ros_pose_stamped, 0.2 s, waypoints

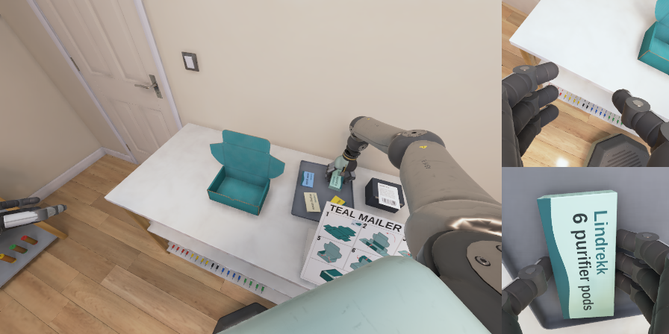R 527 -624 821, 1 2 -100, 72 69 2, 52, tips 0 -37 144, 23 33 146, 0 33 146, -23 33 146. L 496 349 1146, 63 -37 -68, -37 -92 16, 50, tips 0 35 145, 23 -33 147, 0 -33 147, -23 -33 147. Base. Head -20 47. Camera 128 -27 1527, 64 -23 -73, -34 -94 0
right_pose: {position: {x: 0.5271, y: -0.6243, z: 0.8212}, orientation: {x: 0.393, y: 0.920, z: 0.009, w: 0.000}}
right_gripper: {position: 0.0525}
right_thumb: {thumb_x: 0.0000, thumb_y: -0.0371, thumb_z: 0.1444}
right_index: {index_x: 0.0230, index_y: 0.0334, index_z: 0.1462}
right_middle: {middle_x: 0.0000, middle_y: 0.0331, middle_z: 0.1461}
right_ring: {ring_x: -0.0230, ring_y: 0.0333, ring_z: 0.1461}
left_pose: {position: {x: 0.4963, y: 0.3485, z: 1.1458}, orientation: {x: 0.906, y: -0.143, z: 0.371, w: 0.145}}
left_gripper: {position: 0.0503}
left_thumb: {thumb_x: 0.0000, thumb_y: 0.0350, thumb_z: 0.1448}
left_index: {index_x: 0.0230, index_y: -0.0328, index_z: 0.1466}
left_middle: {middle_x: 0.0000, middle_y: -0.0331, middle_z: 0.1466}
left_ring: {ring_x: -0.0230, ring_y: -0.0333, ring_z: 0.1467}
base: {forward: 0.0000, left: 0.0000, turn_left: 0.000}
head: {pan: -0.349, tilt: 0.820}

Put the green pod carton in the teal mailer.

right_pose: {position: {x: 0.5278, y: -0.6232, z: 0.8273}, orientation: {x: 0.391, y: 0.920, z: 0.015, w: 0.001}}
right_gripper: {position: 0.0366}
right_thumb: {thumb_x: 0.0000, thumb_y: -0.0314, thumb_z: 0.1438}
right_index: {index_x: 0.0230, index_y: 0.0325, index_z: 0.1459}
right_middle: {middle_x: 0.0000, middle_y: 0.0312, middle_z: 0.1459}
right_ring: {ring_x: -0.0230, ring_y: 0.0324, ring_z: 0.1458}
left_pose: {position: {x: 0.4967, y: 0.3483, z: 1.1459}, orientation: {x: 0.906, y: -0.143, z: 0.371, w: 0.146}}
left_gripper: {position: 0.0500}
left_thumb: {thumb_x: 0.0000, thumb_y: 0.0344, thumb_z: 0.1454}
left_index: {index_x: 0.0230, index_y: -0.0331, index_z: 0.1466}
left_middle: {middle_x: 0.0000, middle_y: -0.0331, middle_z: 0.1465}
left_ring: {ring_x: -0.0230, ring_y: -0.0329, ring_z: 0.1467}
